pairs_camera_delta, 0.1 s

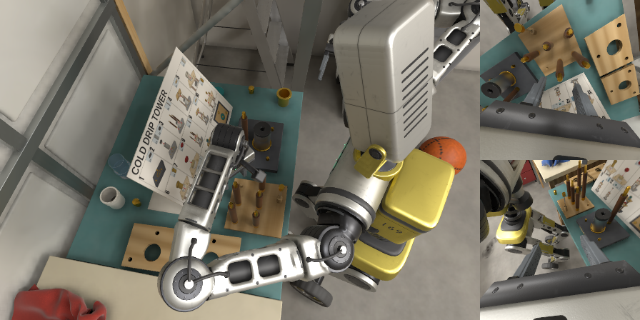R 287 -242 908, -27 94 22, -92 -32 22, 76. L -16 51 819, 5 45 89, -79 56 -25, 52. Base. Camera 971, -5 -45 -89

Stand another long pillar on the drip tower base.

L: position x=+0 y=+5 z=+9 | base forward=+0 left=+0 turn_left=+0.0
